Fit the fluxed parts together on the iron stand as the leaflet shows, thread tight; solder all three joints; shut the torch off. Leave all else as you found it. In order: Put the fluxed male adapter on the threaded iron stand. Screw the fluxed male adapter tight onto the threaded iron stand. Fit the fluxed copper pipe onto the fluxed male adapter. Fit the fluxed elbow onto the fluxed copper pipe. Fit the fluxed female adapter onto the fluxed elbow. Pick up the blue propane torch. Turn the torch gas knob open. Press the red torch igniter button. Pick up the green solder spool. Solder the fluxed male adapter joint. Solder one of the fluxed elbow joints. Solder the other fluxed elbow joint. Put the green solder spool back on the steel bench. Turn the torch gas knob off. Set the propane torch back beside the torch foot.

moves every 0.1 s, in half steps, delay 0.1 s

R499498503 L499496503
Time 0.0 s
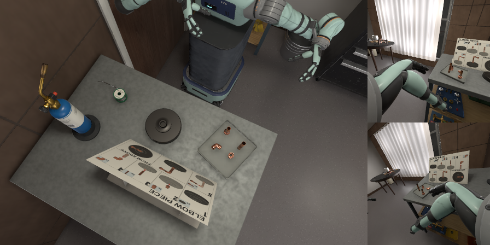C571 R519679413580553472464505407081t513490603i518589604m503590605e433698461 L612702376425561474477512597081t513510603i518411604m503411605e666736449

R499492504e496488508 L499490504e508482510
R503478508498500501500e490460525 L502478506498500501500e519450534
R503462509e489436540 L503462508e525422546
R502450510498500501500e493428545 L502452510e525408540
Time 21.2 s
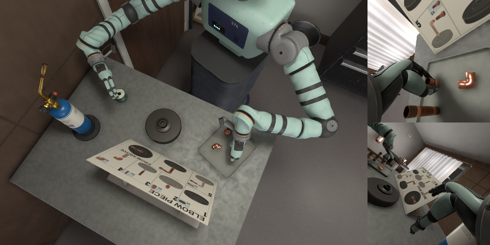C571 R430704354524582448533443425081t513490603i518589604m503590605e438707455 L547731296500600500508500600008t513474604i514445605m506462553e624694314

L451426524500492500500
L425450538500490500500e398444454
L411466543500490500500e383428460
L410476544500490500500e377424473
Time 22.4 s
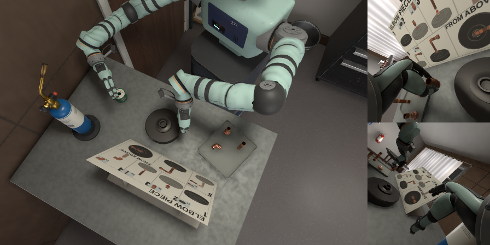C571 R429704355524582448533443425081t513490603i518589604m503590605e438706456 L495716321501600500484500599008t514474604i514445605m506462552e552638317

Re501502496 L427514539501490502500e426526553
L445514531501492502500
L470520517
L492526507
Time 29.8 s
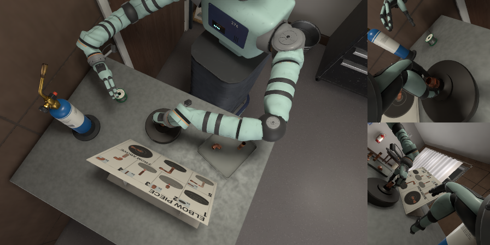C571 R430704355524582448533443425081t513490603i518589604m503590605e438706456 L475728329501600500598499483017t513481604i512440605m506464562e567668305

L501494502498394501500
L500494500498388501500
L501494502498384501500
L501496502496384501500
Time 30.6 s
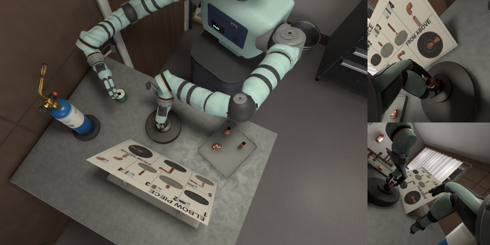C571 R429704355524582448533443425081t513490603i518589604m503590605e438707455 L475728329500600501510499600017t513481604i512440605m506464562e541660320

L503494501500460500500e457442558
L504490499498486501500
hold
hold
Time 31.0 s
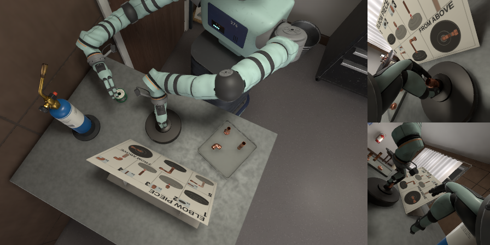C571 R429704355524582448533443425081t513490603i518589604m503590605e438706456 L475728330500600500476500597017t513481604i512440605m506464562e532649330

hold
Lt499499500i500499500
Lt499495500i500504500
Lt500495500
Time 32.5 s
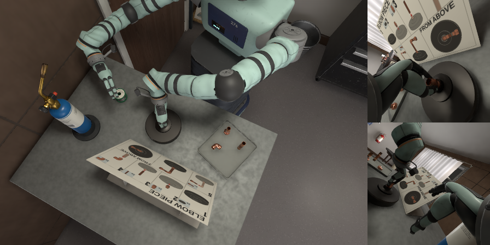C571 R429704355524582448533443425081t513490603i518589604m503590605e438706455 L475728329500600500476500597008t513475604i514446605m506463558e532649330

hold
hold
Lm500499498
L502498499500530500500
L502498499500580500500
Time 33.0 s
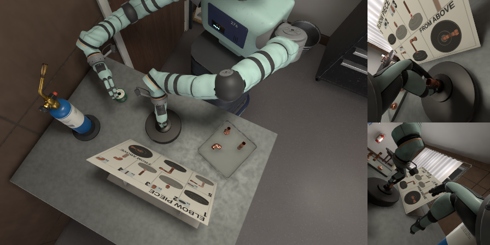C571 R429704355524582448533443425081t513490603i518589604m503590605e438706455 L475728329500600500480500598008t513475604i513446605m506463554e532649330

L504498499500608500500
L504498499501614502500
L502498499503616501500
L502498499502618499500
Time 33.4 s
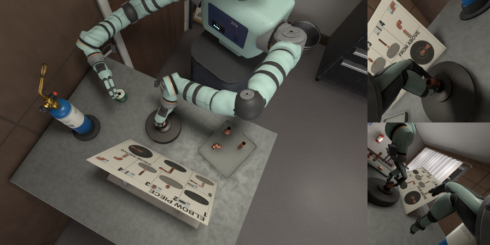C571 R430704355524582448533443425081t513490603i518589604m503590605e438706455 L475728329501600500556499583009t513475604i513446605m506462553e546653317

L502498499501612502500e577524459
L503498501501604502500
L503498501503598501500
L502498499503592501500
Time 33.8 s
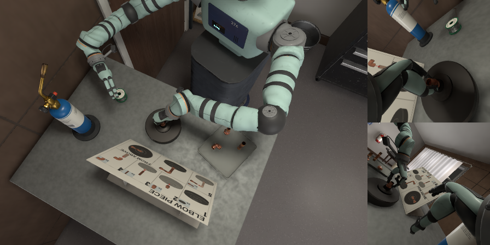C571 R429704355524582448533443425081t513490603i518589604m503590605e438706456 L475728330502600499599498513008t514475604i513445605m506462553e562658307

L500498500503586501500e510554492
L500498500503592501500
L502498499503606501500
L500498500504614501500
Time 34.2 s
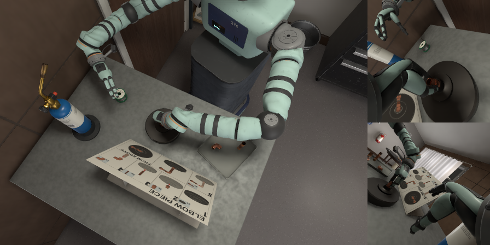C571 R430704355524582448533443425081t513490603i518589604m503590605e438706456 L475728329501600499584498445008t515475604i513445605m506462553e565667306

L501498502504618501500t498485495m500500499
L501498504503592501500
L501498504502542499500i503516495
L501498504500510500500
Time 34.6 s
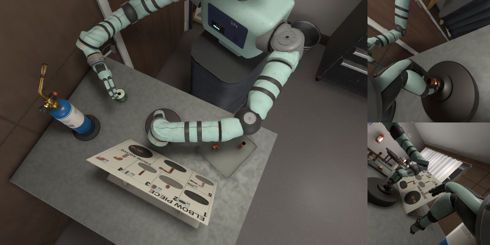C571 R429704355524582448533443425081t513490603i518589604m503590605e438706455 L475728329500600500526500403008t515474604i513445605m506462552e551677313

L501496504500502500500
hold
L501498502
hold
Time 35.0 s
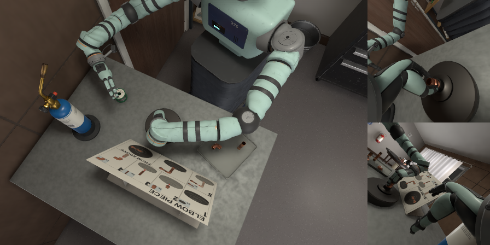C571 R430704355524582448533443425081t513490603i518589604m503590605e438706456 L475728329500600500524500403008t514475604i514445605m506462552e550677314

Lt499493498i500508498
Lt499500500i499500500
Lt500501500i500499500
Lt500501500i501498500
Lt500501500i501498500
L503496501t500502500i501497500
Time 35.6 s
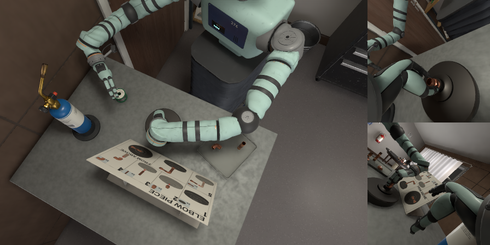C571 R429704355524582448533443425081t513490603i518589604m503590605e438706456 L475728329500600500524500403011t514477605i514444605m506462552e549677314

Lt500503500i500498500
hold
Lt499502500i499499500m500501504
Lt499502500m500501505
Li499499500m500500505
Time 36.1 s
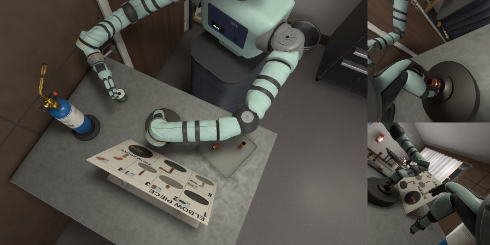C571 R429704355524582448533443425081t513490603i518589604m503590605e438706456 L475728329500600500524500403016t513480605i514441605m506463554e549677314

Lm499500505
L503498501500472500500m499500505
L503498501500426500500
L506498500498394501500
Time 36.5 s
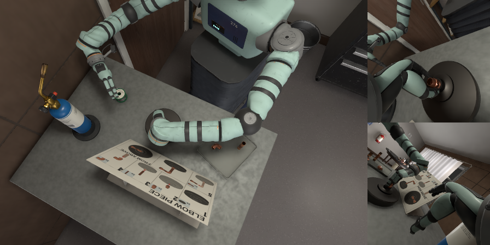C571 R429704355524582448533443425081t513490603i518589604m503590605e438706456 L475728329501600500540500408017t513481605i513440605m505464561e552677312

L506496500498384501500
L504496501501390502500
L503496501501402502500m500500501e509426497
L501496504501412502500
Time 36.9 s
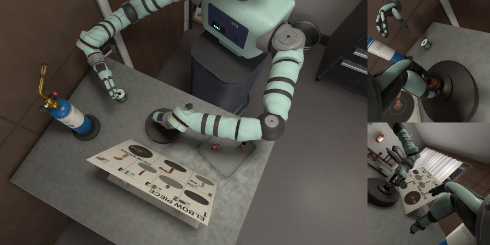C571 R430704355524582448533443425081t513490603i518589604m503590605e438706456 L475728329502600500595498468017t513481605i513440605m505464562e565668305

L501496504501412502500e481456511
L503496501501408502500
L503496501498404501500
L503498501498394501500
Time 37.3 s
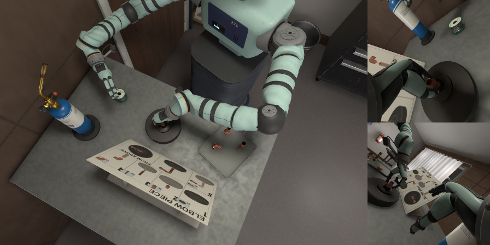C571 R429704355524582448533443425081t513490603i518589604m503590605e438706455 L475728329501600502593499537017t513481605i513440605m505464562e562657307

L501496502497386499500e413476549
L501496502497382499500
L501496502497382499500
L503496501497384497500
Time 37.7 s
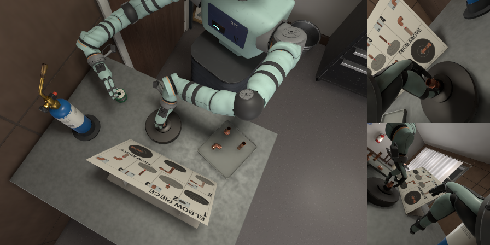C571 R429704355524582448533443425081t513490603i518589604m503590605e438706455 L475728329499600502532499595017t513481605i513440605m505464562e546653317

L505494502497402497500
L503494503499448498500
L503496501499484498500
hold
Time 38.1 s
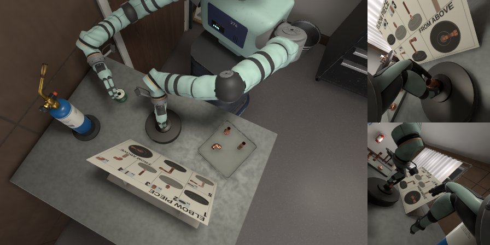C571 R429704355524582448533443425081t513490603i518589604m503590605e438706455 L475728329499600500476500597017t513481605i513440605m505464562e533650330

hold
Lt500495500i500505500
hold
Lt500495500i500506500
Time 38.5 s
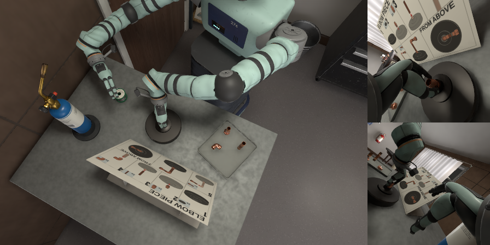C571 R429704355524582448533443425081t513490603i518589604m503590605e438706455 L475728329500600500476500597014t513479605i513442606m505464562e532650330

Lt500496500i500506500
L504496501t500496500i500501500
Lt500496499i501506498
Lt501490497i502512496m500500498
Lt501484495i502517494m500500497
hold
Lt501484495i503517495m500500497
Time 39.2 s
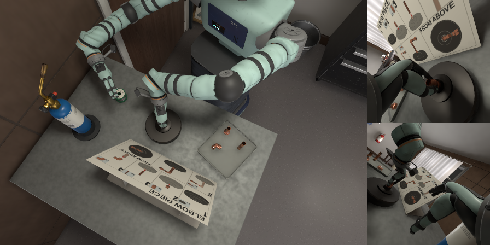C571 R429704355524582448533443425081t513490603i518589604m503590605e438706456 L475728329500600500476500597008t513475604i513446605m505463560e532650330

hold
Lm500500497
hold
hold
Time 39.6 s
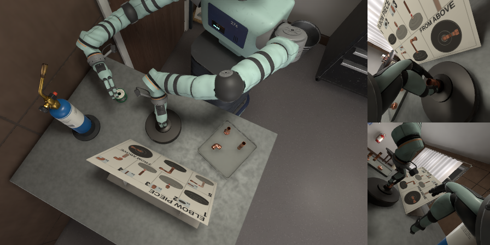C571 R429704355524582448533443425081t513490603i518589604m503590605e438706456 L475728329500600500476500597008t513475604i515446606m505463557e532650330

L503498501500520500500i501517494m500500498
L502498499502566499500
L503498501503602501500
L504498501501614502500m500500498
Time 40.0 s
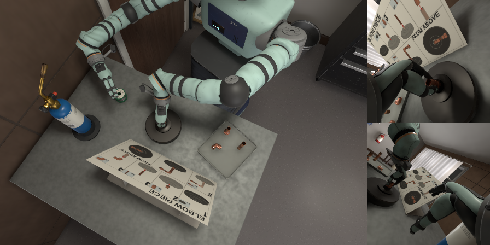C571 R429704355524582448533443425081t513490603i518589604m503590605e438706455 L475728329501600500509500600008t513475604i513446606m505463555e536650326

L504498501501616502500e586532432
L504498501503616501500
L504498501503614501500m500499499
L504498499501606502500
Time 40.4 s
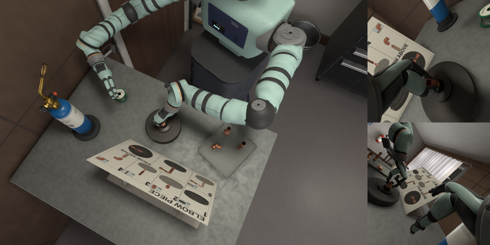C571 R429704355524582448533443425081t513490603i518589604m503590605e438706456 L475728330501600500583499556008t513475605i513446606m505463553e554656311

L504500499503600501500
L504498499503594501500
L502498499501588502500e512534493
L501498497501590502500
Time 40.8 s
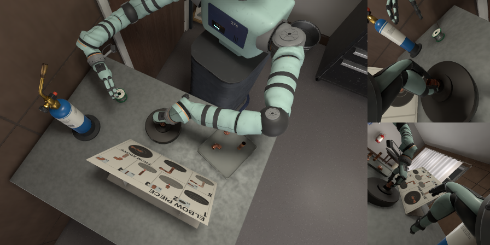C571 R429704355524582448533443425081t513490603i518589604m503590605e438706456 L475728329501600499599499484008t514475605i513446606m505462553e564659306

L501498497503602501500
L502498499504612499500
L502498499504616499500
L500498500503602501500
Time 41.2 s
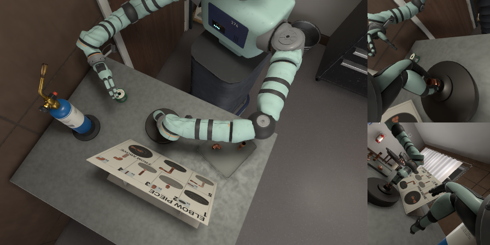C571 R429704355524582448533443425081t513490603i518589604m503590605e438706456 L475728329501600499558499418008t515475604i513446606m505462553e560673308

L501498502503558501500
Lt497485495
hold
L503496501500500500500
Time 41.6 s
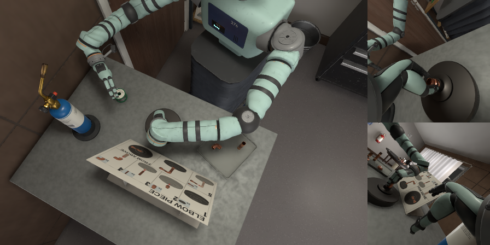C571 R429704355524582448533443425081t513490603i518589604m503590605e438706455 L475728329500600500524500403008t515475604i513446606m505462553e550677314

Lt498490497i501512496
Lt500498499i500503499
Lt501501500i500499500
Lt501501500i501499500
Lt500502500i500498500
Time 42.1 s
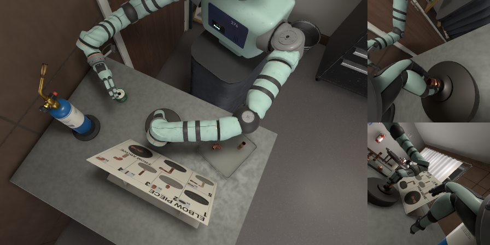C571 R429704355524582448533443425081t513490603i518589604m503590605e438706455 L475728329500600500524500403011t515477605i513444606m505462553e550677314

Lt500502500i500498500
Lt499505500i500495500m500501502
Lt498504500i500496500m500500505
Li500498500m500500505
Lt498501500m500500505
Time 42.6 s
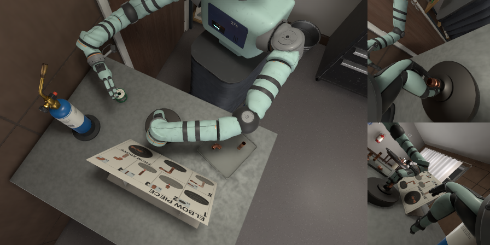C571 R429704355524582448533443425081t513490603i518589604m503590605e438706456 L475728329500600500524500403017t515481605i513440606m505463555e550677314

Lm500500504
Lm500501503
L503498501500486500500m500500503
L503498501499440498500
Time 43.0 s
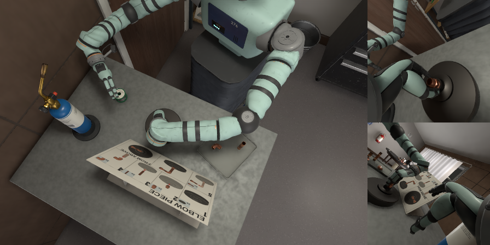C571 R429704355524582448533443425081t513490603i518589604m503590605e438706456 L475728329500600500524500403018t513482605i513439606m505463561e550677314

L504498499499400498500
L506498498498386501500
L504496501499388503500
L503494503499398504500
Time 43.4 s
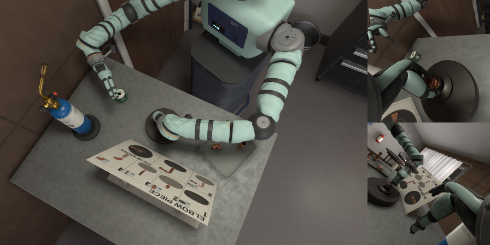C571 R429704355524582448533443425081t513490603i518589604m503590605e438706456 L475729329502600499578498437018t513482605i513439606m505463562e562672307

L503496503501410502500
L502498506501410502500e491480503
L501496504501402502500e479512506
L500494500499394503500
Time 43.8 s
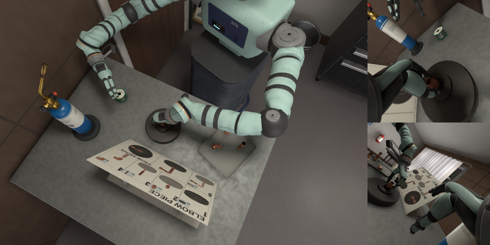C571 R429704355524582448533443425081t513490603i518589604m503590605e438706455 L475729329502600500600498506018t513482605i513439606m505463562e565662306

L502496499498388501500
L501496502497384499500
L501496502497382497500e403466561
L503496501497386497500e403454574
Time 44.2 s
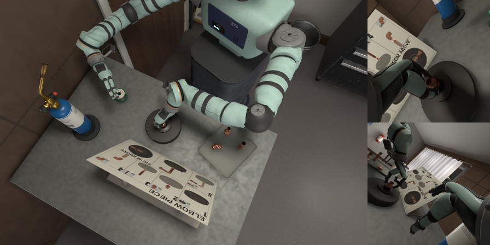C571 R430704355524582448533443425081t513490603i518589604m503590605e438707456 L475728329500600502562499579018t513482605i513439606m505463562e552661312

L503494501497392499500
L503496501497404497500e424468579
L503496501499442496500e451472558
L503494501499480498500
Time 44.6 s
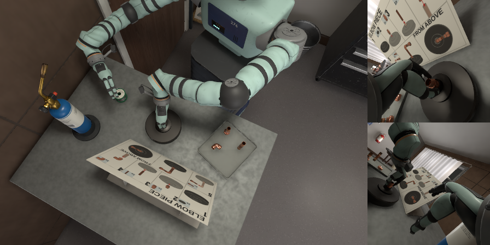C571 R429704355524582448533443425081t513490603i518589604m503590605e438706455 L475729329500600501485499599018t513482605i513439606m505463562e534652327

L504496501500496500500
hold
L504496501t500497500i500505500
Lt500495500i500507500
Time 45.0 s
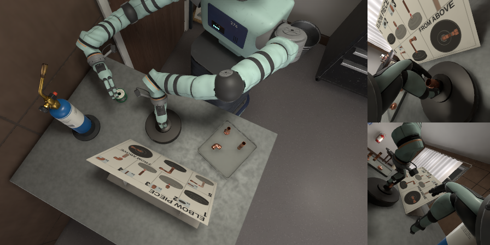C571 R429704355524582448533443425081t513490603i518589604m503590605e438706455 L475728329500600500476499597018t513482605i513439606m505463562e532650330

Lt500495500i500507500
L503496501t500495500i500507500
Lt500496500i500502499
Lt500497499i501507498
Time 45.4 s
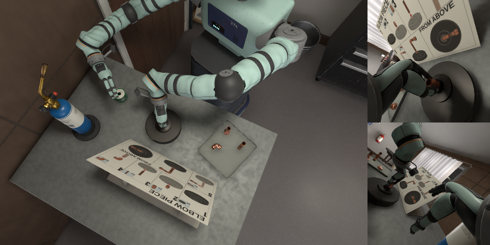C571 R429704355524582448533443425081t513490603i518589604m503590605e438707456 L475728329500600500476500597010t513477605i513445606m505463562e532650330

Lt501492497i502513496m500500498
Lt501486495i503518494m500500497
Lt501484495i503519493
Lm500500497
hold
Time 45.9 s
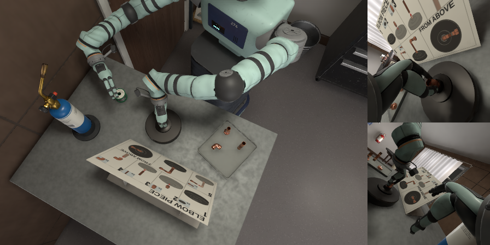C571 R429704355524582448533443425081t513490603i518589604m503590605e438707456 L475728329500600500476500597009t513476604i513446606m505463560e532650330

Lm500500497
hold
hold
L503498501500508500500m500500498
L503498501500550500500
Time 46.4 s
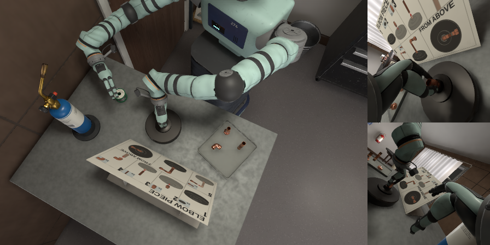C571 R429704355524582448533443425081t513490603i518589604m503590605e438707456 L475728329500600500477500597009t513476604i513446606m505463556e532650330

L503498501500594500500
L504498501501612502500m500500498
L504498501501616502500
L503498501501616502500
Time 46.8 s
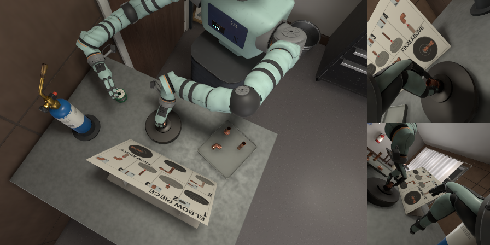C571 R429704355524582448533443425081t513490603i518589604m503590605e438707456 L475728329500600500545499589009t513476604i513447606m505463554e543652319

L503498501503616501500
L504498501503610501500e569518466
L504498501501600502500
L504498501501594502500
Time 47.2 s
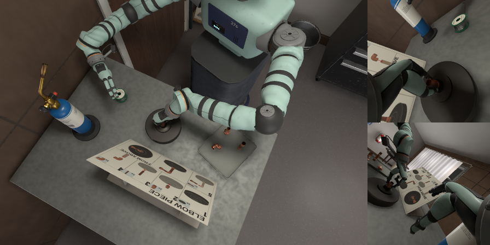C571 R429704355524582448533443425081t513490603i518589604m503590605e438706456 L475728330501600500597499524009t513476604i513447606m505463553e560658308

L504498499503590501500e518526491
L501498497502588499500e508566493
L501498497502596499500
L502498499503610501500
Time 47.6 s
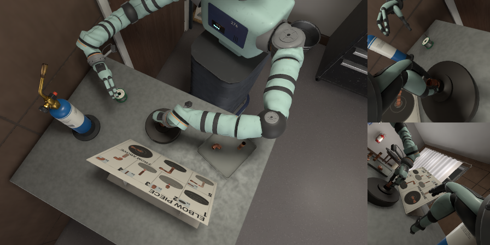C571 R429704355524582448533443425081t513490603i518589604m503590605e438706456 L475728329502600499590498456009t514476604i513447605m505463553e565664306

L502498499504616501500
L502498499504612501500
L502498499503572501500
L503498501500526500500
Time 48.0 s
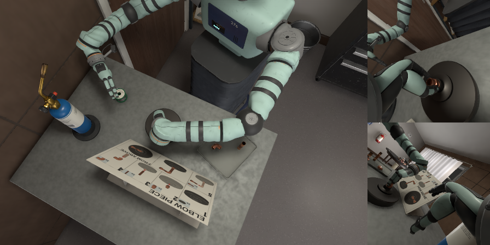C571 R429704355524582448533443425081t513490603i518589604m503590605e438706456 L475728329500600500529500404008t515476604i513447606m505463553e553677312

hold
L502496499t498485495m500499499
hold
Lt498488496i502515495
Lt499495499i501506499m500501500
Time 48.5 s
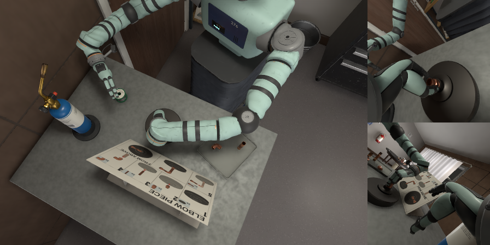C571 R429704355524582448533443425081t513490603i518589604m503590605e438706455 L475728329500600500524500403009t515476604i513446606m505462553e550677314

Lt500501500i500499500m500501501
Lt500501500i500499500
Lt500502500i500499500
Lt500502500i500498500
Lt499505500i500495499m500500501
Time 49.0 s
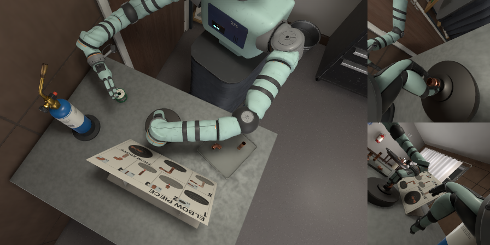C571 R429704355524582448533443425081t513490603i518589604m503590605e438706455 L475728329500600500524500403012t515478604i513444606m505463553e549677314

Lm500501504
Lt498502500i500497500m500500505
Li500499500m500500505
Lm500500505
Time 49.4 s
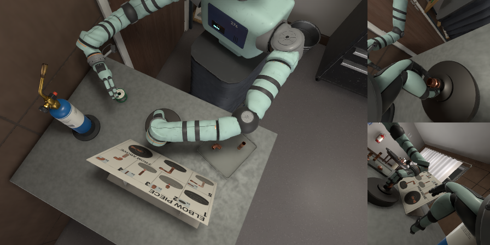C571 R429704355524582448533443425081t513490603i518589604m503590605e438706456 L475728329500600500524500403018t514482604i513439605m505463558e549677314

Li500501500
L504498501500494500500
L504498501500454500500
L504498501500410500500m500500501
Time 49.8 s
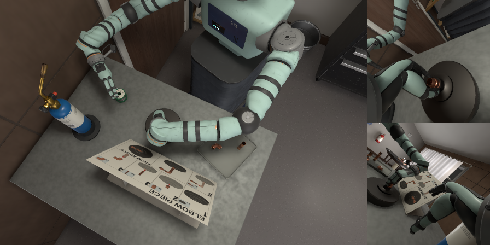C571 R429704355524582448533443425081t513490603i518589604m503590605e438706456 L475728329501600500531499405017t513481604i513440605m505464562e550677313

L504496501500388500500
L504496499499384503500
L503496501499396503500e526424489
L503496503501408502500
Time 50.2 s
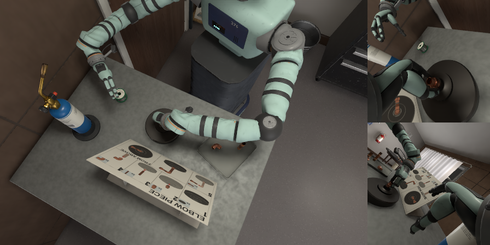C571 R430704355524582448533443425081t513490603i518589604m503590605e438706456 L475729329502600499591498459017t513481604i513440605m505464562e564670306

L503496503501412502500
L501496504501410502500e477468513
L501496502501408502500
L503496501498400501500
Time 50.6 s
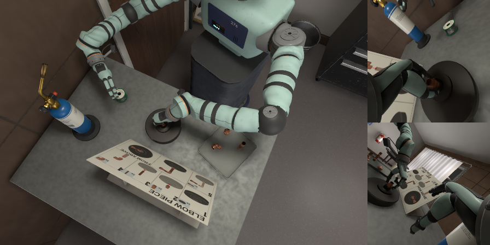C571 R429704355524582448533443425081t513490603i518589604m503590605e438706455 L475728329501600501597499526017t513481604i513440605m505464562e563658307

L503498501497390499500
L501496502497384499500e409474555
L501496502497382499500
L501496502497382497500
